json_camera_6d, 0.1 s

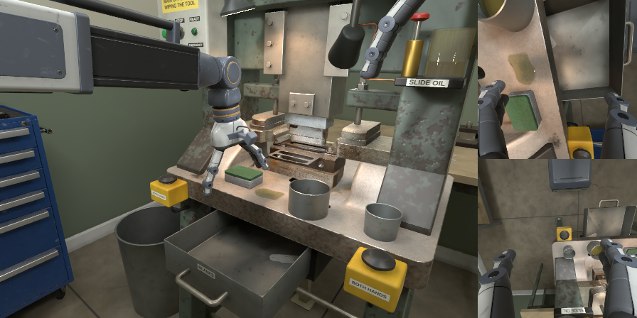R 227 -104 326, 0 95 32, -78 -20 59, 126, tips 0 -75 146, 12 74 147, -12 74 147. L -7 45 692, 12 90 41, -78 34 -52, 126, tips 0 82 142, 12 -84 141, -12 -83 142. Camera 329, 0 -95 -33
{"right": {"position": [0.227, -0.104, 0.326], "rotation": [-0.625, 0.252, -0.739, -0.781, -0.203, 0.591], "gripper": 0.126, "thumb": [0.000, -0.075, 0.146], "index": [0.012, 0.074, 0.147], "middle": [-0.012, 0.074, 0.147]}, "left": {"position": [-0.007, 0.045, 0.692], "rotation": [0.610, 0.255, -0.750, -0.782, 0.343, -0.520], "gripper": 0.126, "thumb": [0.000, 0.082, 0.142], "index": [0.012, -0.084, 0.141], "middle": [-0.012, -0.083, 0.142]}}

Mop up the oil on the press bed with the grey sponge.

{"right": {"position": [0.227, -0.103, 0.326], "rotation": [-0.625, 0.253, -0.738, -0.781, -0.203, 0.591], "gripper": 0.126, "thumb": [0.000, -0.075, 0.146], "index": [0.012, 0.074, 0.147], "middle": [-0.012, 0.074, 0.147]}, "left": {"position": [0.005, 0.023, 0.738], "rotation": [0.696, 0.233, -0.679, -0.707, 0.387, -0.592], "gripper": 0.126, "thumb": [0.000, 0.071, 0.146], "index": [0.012, -0.071, 0.147], "middle": [-0.012, -0.068, 0.147]}}
